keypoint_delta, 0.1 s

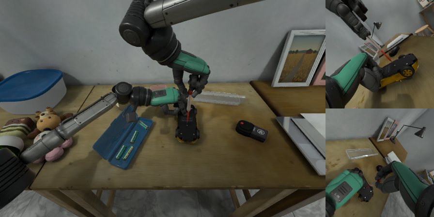R 69 240 332, 9 100 -2, 93 -8 35, 3, tips 15 38 124, 24 55 125, 6 57 125, -10 43 56, -22 42 51. L 67 365 377, 59 81 6, -80 59 -6, 0, tips 21 -44 80, 17 -50 125, 6 -44 75, -10 -40 66, -22 -38 60. Base. Head 5 25. Camera 415, -2 67 74, 100 2 0

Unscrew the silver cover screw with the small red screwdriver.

R501500493504501508496501503t500511496i499495498m500495498r500500500l501500501 L500502500500500499500500499t500500500i500497500m500500500r500500501l500500500 B500500500 E499500
